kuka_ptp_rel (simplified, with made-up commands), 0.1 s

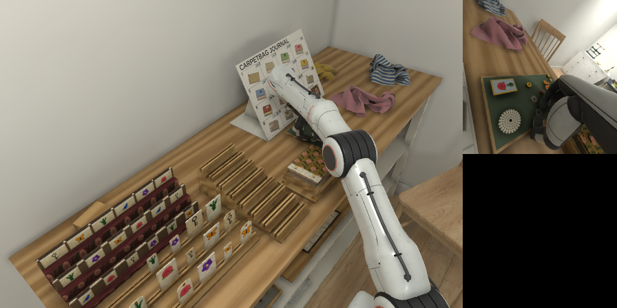R joints 33 53 46 -73 116 73, 573 -484 808, 0 1 -100, -80 -60 0, 8, tips 24 45 155, 25 88 157, 9 62 106, -14 57 94, -30 56 85. Torso joints 326. Base. Camera 92 474 1634, 52 -56 -65, -75 -66 -3

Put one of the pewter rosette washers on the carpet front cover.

PTP_REL {A1 -0.01, A2 0.04, A3 0.13, A4 0.12, A5 -0.20, A6 0.21}
GRIP(7.9)
